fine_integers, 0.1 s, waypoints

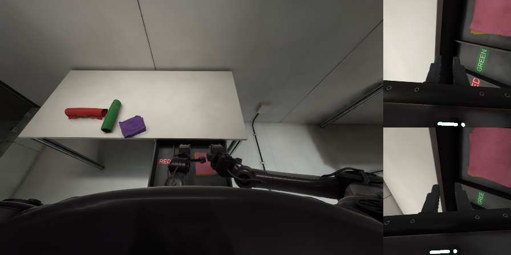R 394 -107 964, 63 13 -77, -77 0 -63, 27. L 395 20 964, 63 -13 -76, -77 0 -64, 19. Base. Head 0 58. Camera 122 -2 1641, 53 0 -85, 0 -100 0
39433,-10747,96423,-18244,17391,-5259,2671,39494,1950,96389,-18146,18999,-7914,1938,0,0,0,-1,10134

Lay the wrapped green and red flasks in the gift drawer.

42266,-9080,97532,-18172,17314,-5383,2671,42405,4686,97585,-18049,18919,-8023,1938,-19,8,0,-2,9972
